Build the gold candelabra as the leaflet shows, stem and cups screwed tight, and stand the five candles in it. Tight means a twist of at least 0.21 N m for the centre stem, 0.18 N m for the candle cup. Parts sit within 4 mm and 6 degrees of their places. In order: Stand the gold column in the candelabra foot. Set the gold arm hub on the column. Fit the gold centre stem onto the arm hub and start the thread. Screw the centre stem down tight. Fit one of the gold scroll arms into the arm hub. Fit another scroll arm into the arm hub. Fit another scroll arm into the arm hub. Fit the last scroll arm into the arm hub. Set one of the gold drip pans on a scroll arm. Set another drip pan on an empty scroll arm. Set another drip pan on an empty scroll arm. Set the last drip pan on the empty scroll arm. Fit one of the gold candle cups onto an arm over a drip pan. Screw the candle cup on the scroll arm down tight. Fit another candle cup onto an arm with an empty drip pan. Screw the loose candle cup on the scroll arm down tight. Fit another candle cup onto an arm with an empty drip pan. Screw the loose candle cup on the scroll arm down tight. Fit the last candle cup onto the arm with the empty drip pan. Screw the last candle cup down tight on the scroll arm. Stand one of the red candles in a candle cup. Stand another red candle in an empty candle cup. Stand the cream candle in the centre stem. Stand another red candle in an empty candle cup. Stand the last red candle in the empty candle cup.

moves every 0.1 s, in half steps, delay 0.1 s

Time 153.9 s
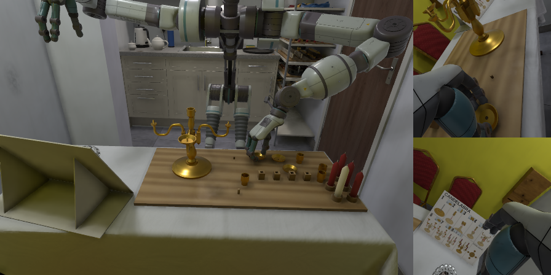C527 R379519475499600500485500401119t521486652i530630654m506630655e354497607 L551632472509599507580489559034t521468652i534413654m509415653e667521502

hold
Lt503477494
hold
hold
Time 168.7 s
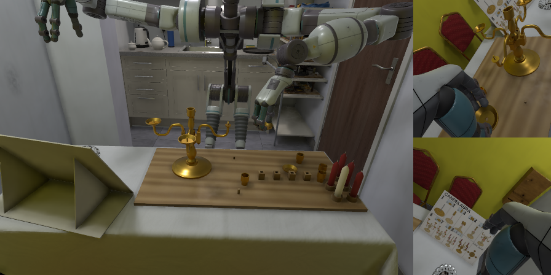C527 R379519475499600500485500401119t521486652i530630654m506630655e354497607 L546588459508599513562485577032t521468653i534418654m509414654e665504499

L393448456502494500500e407464416
L397456457500494500500e406472424
L406470462e416476437
L427488471500498502500
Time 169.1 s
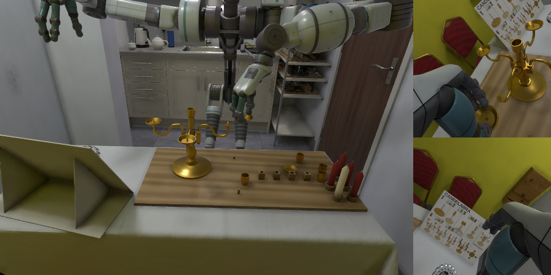C527 R379520475499600500485500401119t521486652i530630654m506630655e354496607 L523578450508598515558483580032t521468653i534418654m509414654e646499483

L454500481
L481518493
hold
L500502498
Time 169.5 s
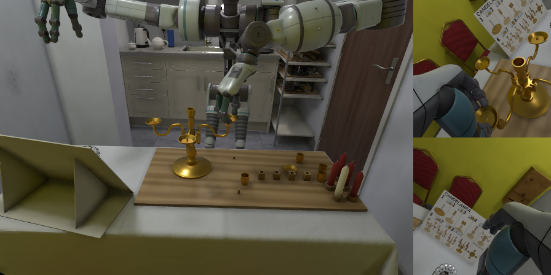C527 R379520475499600500485500401119t521486652i530630654m506630655e354496607 L516579447507599515558484580032t521468653i534418654m509414654e640499479

hold
hold
L500500502
L501502506497500504500
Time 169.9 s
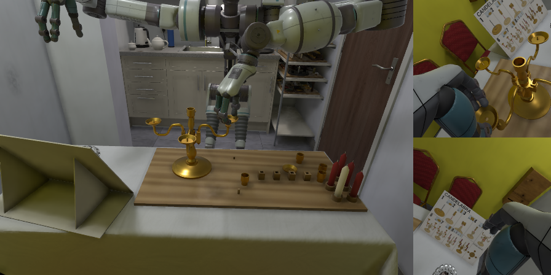C527 R379519475499600500485500401119t521486652i530630654m506630655e354496608 L517579447507599515558484580032t521468653i534418654m509414654e640499479

L503502510497498508500
L502502512497498510500
L502500512497500510500
L502502512497500510500
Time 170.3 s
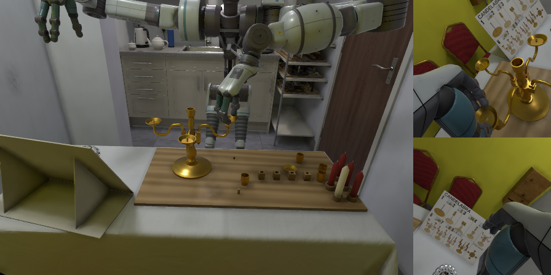C527 R379519475499600500485500401119t521486652i530630654m506630655e354496608 L517579448502599513558489581032t521468653i534418654m509414654e644501481

L502504512497500510500
L502504512497498510500
L502504512497498510500
L502504512497500510500
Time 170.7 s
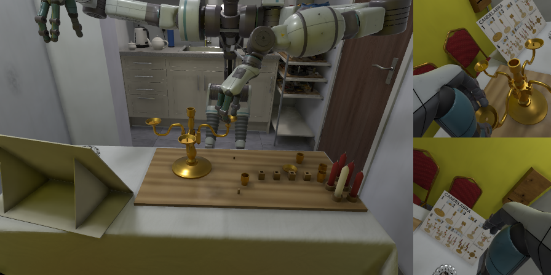C527 R379519475499600500485500401119t521486652i530630654m506630655e354496607 L517580451495599510558494581032t521468653i534418654m509414654e648504484

L500504512497500508500
L501504508497500506500
L499504504
L500506502500500502500
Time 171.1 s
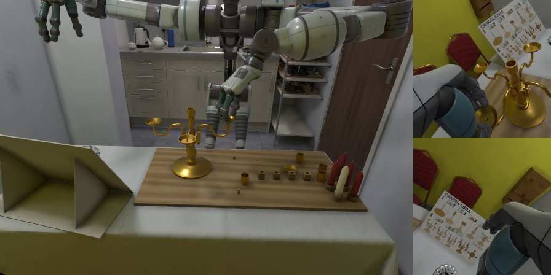C527 R379519475499600500485500401119t521486652i530630654m506630655e354496607 L517581453491599508558499581032t521468653i534418654m509414654e650507486

L500510500
L500512500
L500512500e496500497
L500512500
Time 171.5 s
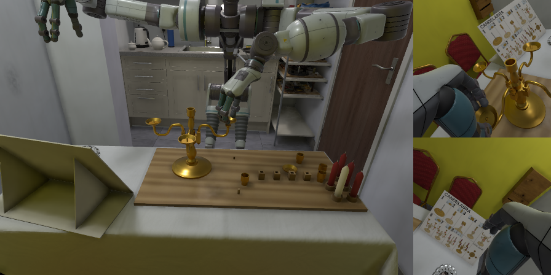C527 R379519475499600500485500401119t521486652i530630654m506630655e354496607 L517583453490599508558499581032t521468653i534418654m509414654e650508486

L500512500
L500512502
L500508500
L500504500
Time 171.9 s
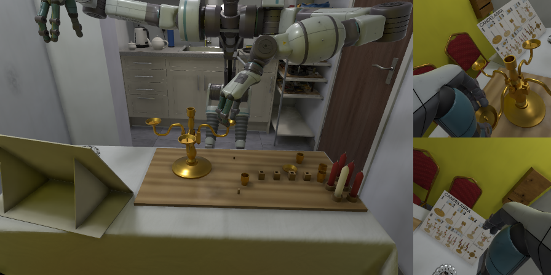C527 R379519475499600500485500401119t521486652i530630654m506630655e354496607 L517585453490599508558499581032t520468653i533418654m509414654e650508485

L500500500
hold
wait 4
Lt503480494i499507498m499511496
Lt502492498i499498500m500502499
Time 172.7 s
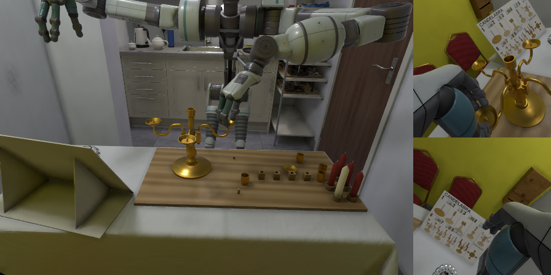C527 R379519475499600500485500401119t521486652i530630654m506630655e354496607 L517585453490599508558499581032t520468653i533418654m509414654e650508485

Lt501509500i500487501m500490500
Lt501517501i500483501m500485501
Lt500520501i501482501m500485501
Lt500512500i500491500m500493500
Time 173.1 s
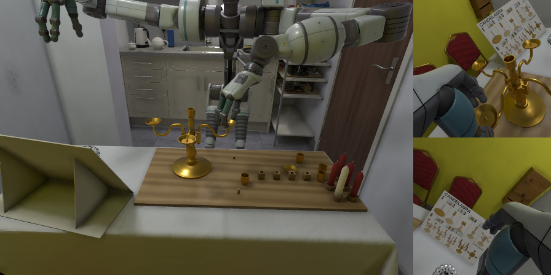C527 R379519475499600500485500401119t521486652i530630654m506630655e354496607 L517585453490599508558499581062t521482653i533401655m509400655e650508485

Lt500504500i500498500
hold
Lt500499500
Lt500499500
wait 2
L500494500
L500478500
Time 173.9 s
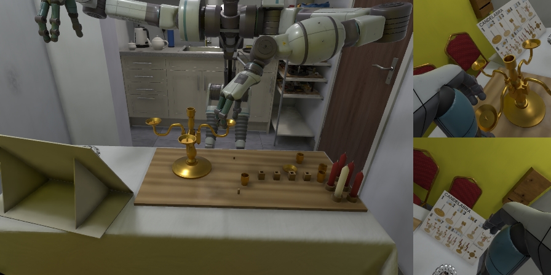C527 R379519475499600500485500401119t521486652i530630654m506630655e354496607 L517585453490599508558499581067t521486653i533398655m509398654e650508485

L507468493
L523470481500502500500
L545486468498508500500
L573510456496520499500e552498546
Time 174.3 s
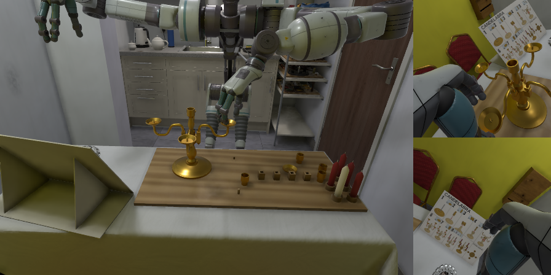C527 R379519475499600500485500401119t521486652i530630654m506630655e354496607 L519580451490599508559500581067t521486653i533398655m509398654e654506489

L592532453494532499500e559504555
L601544460494540499500e560500559
L601548472494544499500e552502556
L599552484494544497500e545512551
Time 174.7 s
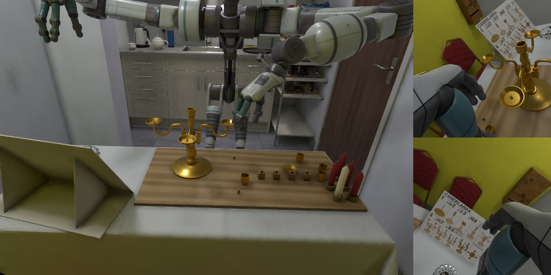C527 R379519475499600500485500401119t521486652i530630654m506630654e354496608 L537586442493600506576502565067t521486653i533398655m509398654e666506500

L598558494494544497500e545524551
L596562504494546497500e538530546
L599568514495548495500
L597576526495550495500
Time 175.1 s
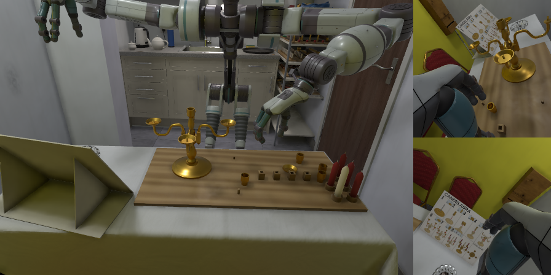C527 R379519475500600500485500401119t521486652i530630654m506630655e354497607 L559599442496600503594503534067t521486653i533398655m509398654e674512510

L592582536495552495500
L575588537497544495500
L556588532499532496500e506524511
L533574523499520496500
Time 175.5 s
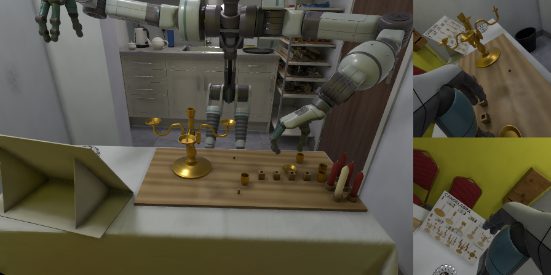C527 R379519475499600500485500401119t521486652i530630654m506630655e354496607 L575616449499600500600501505067t521486653i533398655m509398654e678519516

L516554512
L505532507500504498500
L502514502
hold
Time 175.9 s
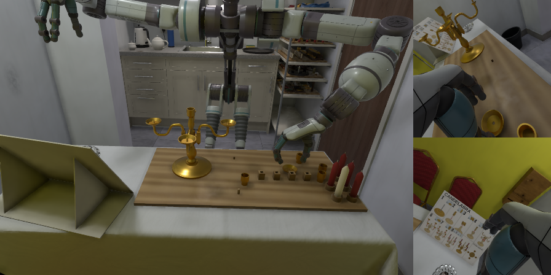C527 R379519475499600500485500401119t521486652i530630654m506630654e354496607 L577624450500600500600500501067t521486653i533398655m509398654e678521516

hold
L500512500t500498500i500502500m500502500
L500524500t500495500i500505500m500505500
L502536500t500495500
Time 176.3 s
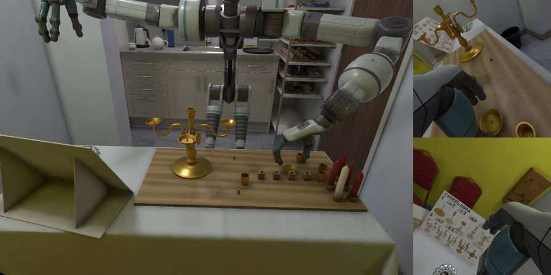C527 R379519475499600500485500401119t521486652i530630654m506630655e354496607 L577626451500600500600500501063t521484653i533401655m509400654e677522515

L502536500500500498500t500495500i500505500m500505500
L500532500t500496500i500505500m500505500
L500520500t500496500i500505500m500505500
L500510500t500497500i500505500m500505500
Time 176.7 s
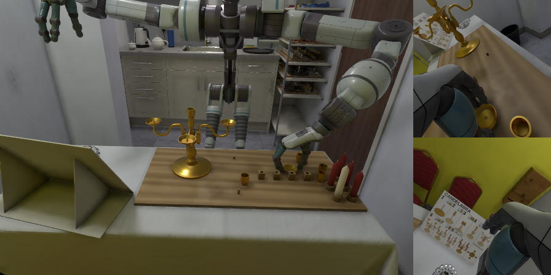C527 R379519475499600500485500401119t521486652i530630654m506630655e354496607 L577632450501600500600499501051t521479653i533407655m509407654e676524513

Lt500501500i500506500m500505500
Li500501500m500501500
Lt501490499i500504499m500503499
Lt502477496i499508498m500507498
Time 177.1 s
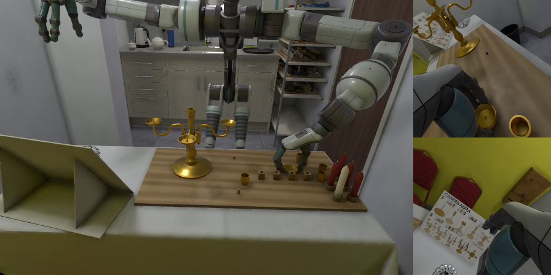C527 R379519475499600500485500401119t521486652i530630654m506630655e354496607 L578632450501600500600499501048t521478653i534409655m509410654e676525513

Lt502470493i499513497m500511496
L496498501501500494500t502472494i498514497e492488487
L494496501500500486500t503472494i498516497m499513497
L494500499501500480500t503479495i499514497m499511498
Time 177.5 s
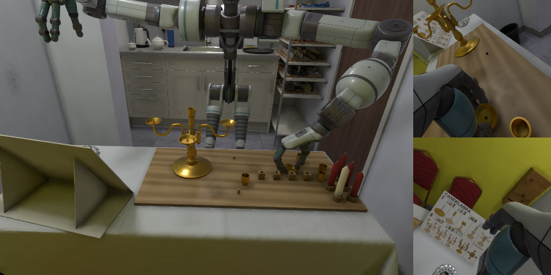C527 R379519475499600500485500401119t521486652i530630654m506630655e354496608 L577632451505600500600495501034t520469652i533413654m509415652e675523511

L496498497501500480500
L496496497500500488500
hold
hold
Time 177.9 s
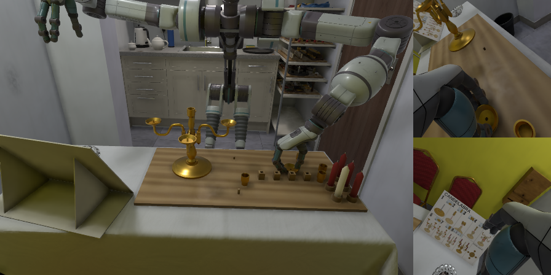C527 R379519475499600500485500401119t521486652i530630654m506630655e354496607 L577631450514599500599486501033t521470653i534415654m508417653e672521508

hold
hold
L500500500t503473493i498514497m500511497
L500488500
L500468500
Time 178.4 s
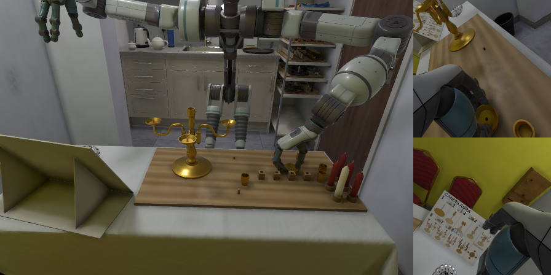C527 R379519475499600500485500401119t521486652i530630654m506630654e354496607 L577631450514599500599486501033t521470653i534416654m508418653e673520508

L498440500500498500500
L496414501e512468516
L488392502500494500500e514458518
L479376505500492498500e515458520
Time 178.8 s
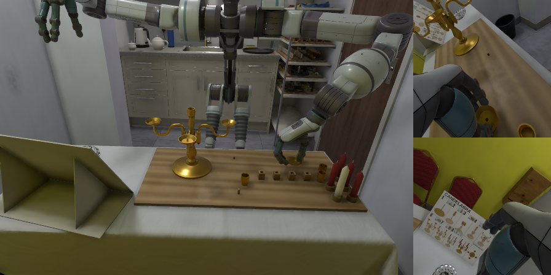C527 R379519475499600500485500401119t521486652i530630654m506630655e354496607 L576618451514599500599486502033t520471653i534417654m509418653e675515512

L466372509500488498500e508464513
L449374515500486498500e498460500
L430388520500486500500e486458484
L411402528500486500500e474458468
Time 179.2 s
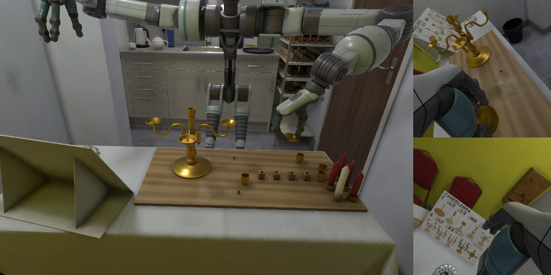C527 R379519475499600500485500401119t521486652i530630654m506630654e354496607 L569593453515599501598485510033t520471653i534417654m509418653e676507513

L396418531500486500500t504471491e462458454
L386434536500484498500e446460438
L377450537500484500500e435456430
L375468542500486500500e420460422
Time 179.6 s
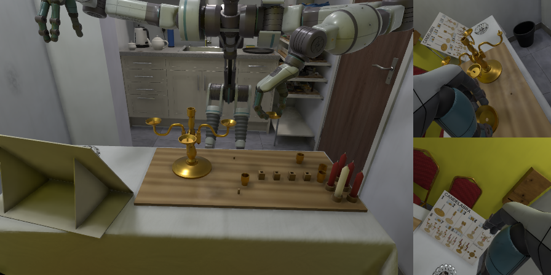C527 R379519475499600500485500401119t521486652i530630654m506630655e354496607 L548577460516599502596484521033t521471653i534417654m509418653e666498501

L371472540498486500500e411460418
L370486544500484500500e399466417
L369490542498484500500e389470417
L368496544498486500500e378474420
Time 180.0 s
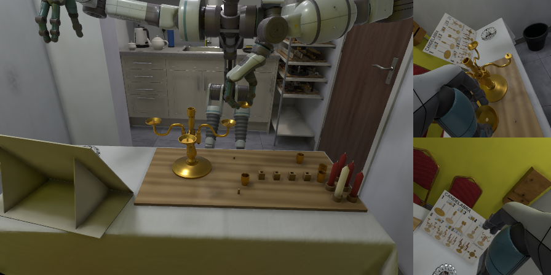C527 R379519475499600500485500401119t521486652i530630654m506630655e354495608 L522573468517599504593483531033t521471653i534417654m509418653e646490485

L368502544498486502500e369478426
L369506542498486502500e364482432
L377512541500490502500e365492440
L387518538500494500500e378502452
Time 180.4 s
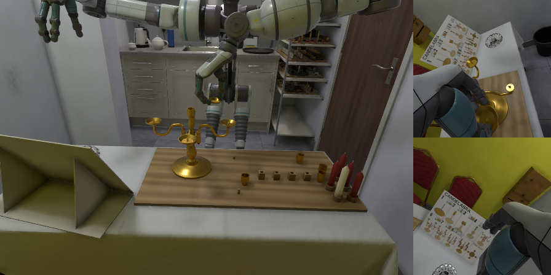C527 R379519475499600500485500401119t521486652i530630654m506630655e354496607 L496573476517598504590483540033t521471653i534417654m509418653e618487471

L413520528500496502500e402508468
L445524518
L473518508
hold
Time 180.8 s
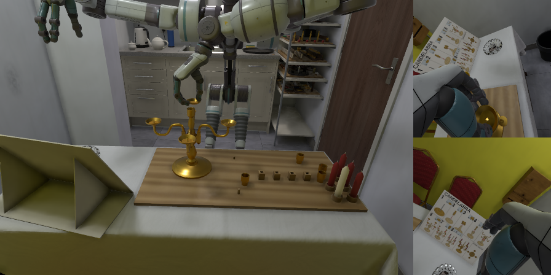C527 R378519475499600500485500401119t521486652i530630654m506630655e354496607 L480578482517598505589483542033t521471653i534417654m509418653e603488466

hold
hold
hold
hold
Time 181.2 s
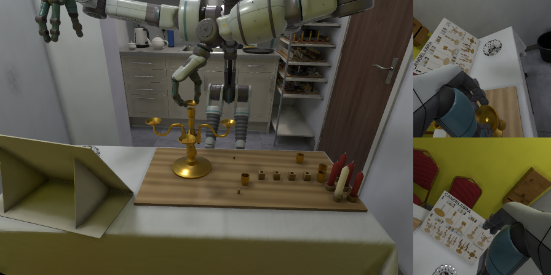C527 R379519475499600500485500401119t521486652i530630654m506630655e354497607 L480578482516599504589483542033t521471653i534417654m509418653e603489466

L501502504498500498500
L503504508
L502506512498500498500
L503506510498500498500
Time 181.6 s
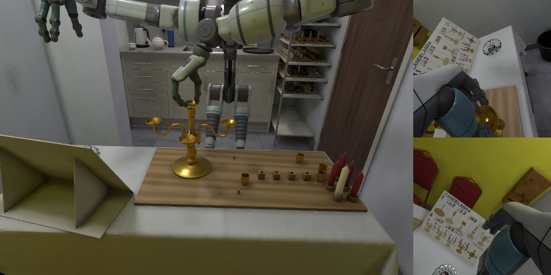C527 R379519475499600500485500401119t521486652i530630654m506630655e354497607 L480579483517598504589483543033t521471653i534417654m509418653e602489466

L503506510499500496500
L503506510499500496500
L503506510
L503506510498502498500
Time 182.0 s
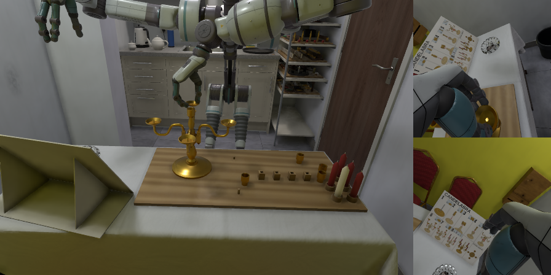C527 R379519475499600500485500401119t521486652i530630654m506630655e354496607 L481580485520598503588481543033t521471653i534417654m509418653e600489465

L503506508
L503508508498500498500
L501508506
L501508504500500498500
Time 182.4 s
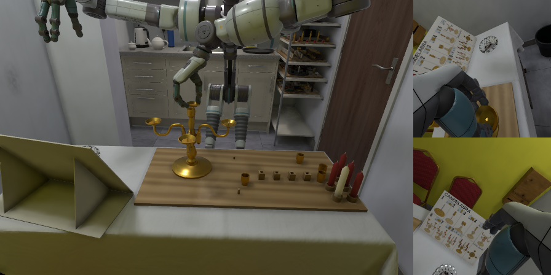C527 R379519475499600500485500401119t521486652i530630654m506630655e354497607 L481581487521598502588481543033t521471653i534417654m509418653e599489465

L500506500
L500508500
L500510500
L500512500
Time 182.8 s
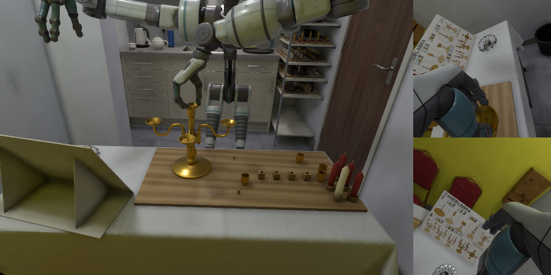C527 R379519475499600500485500401119t521486652i530630654m506630655e354497607 L481583487521598502588480542033t521471653i534417654m509418653e599490465

L500512498
L500512498
L500512500e496500499
L500510500
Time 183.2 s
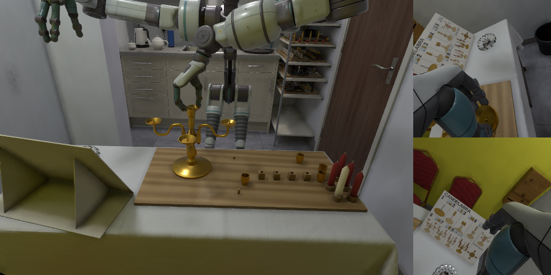C527 R379519475499600500485500401119t521486652i530630654m506630655e354496607 L481586487521598502588480542033t521471653i534417654m509418653e598492464

L500506500
hold
hold
Lt503477494i499510498m500507498
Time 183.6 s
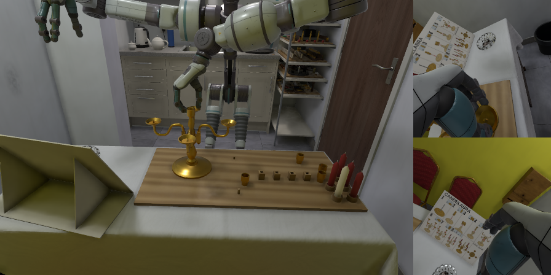C527 R379519475499600500485500401119t521486652i530630654m506630655e354496607 L481587487521598502588480542033t521471653i534417654m509418653e598491464

L500502500t501491498i500504499m500503499
Lt500501500i499500500m499500500
Li500499500m500499500
Lt500501500
Li500498500m500498500
Lt500503500i500497500m500497500
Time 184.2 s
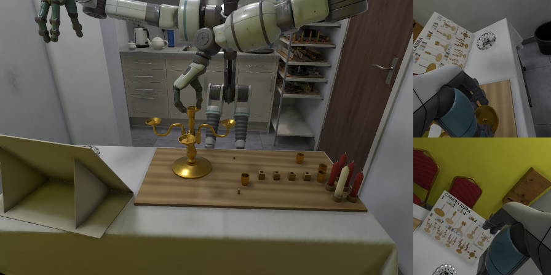C527 R379519475499600500485500401119t521486652i530630654m506630655e354496607 L481587487521598502588480542036t520473653i534415654m509417653e598492464

Lt501507499i500493500m500493500
Lt501510500i500490501m500490501
Lt501509500i500492500m500491501
Lt500504500i500496500
